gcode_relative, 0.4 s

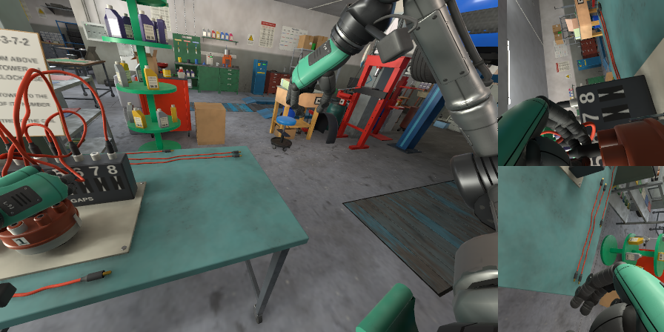R 456 -382 1148, 22 -56 -80, 67 68 -30, 24, tips 15 27 125, 24 66 125, 7 66 125, -10 41 66, -21 39 59. L 620 167 945, 87 23 -43, -35 92 -21, 7, tips 11 -39 122, 22 -60 125, 6 -61 125, -10 -43 56, -22 -42 51. Base. Head -30 22. Camera 177 -47 1235, 70 -46 -54, -49 -87 11

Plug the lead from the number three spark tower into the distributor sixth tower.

T1 G91 G1 X0.0 Y0.0 Z0.0 A0.0 B0.0 C0.0 S24.0
T2 G91 G1 X-0.1 Y-1.5 Z2.8 A1.5 B-0.7 C0.0 S0.0
